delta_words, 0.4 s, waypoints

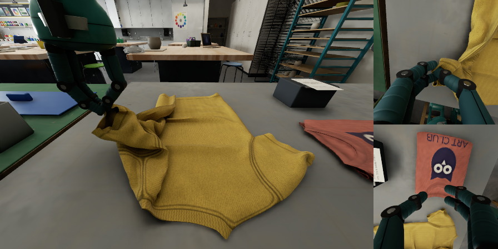R 380 50 225, 2 100 -9, 16 -9 -98, 30, tips 0 -24 146, 12 24 147, -12 23 146. L -154 101 208, -8 100 -1, 99 9 12, 0, tips 0 4 145, 12 -5 148, -12 -1 145. Base. Head 0 35. Camera 198, 0 57 82, 100 0 0

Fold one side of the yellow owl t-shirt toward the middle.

R right 0 open 1t500500500i500500500 L left 25 down 10 cw 7 tipleft 5t500473482i500525486m500517490 B500500500
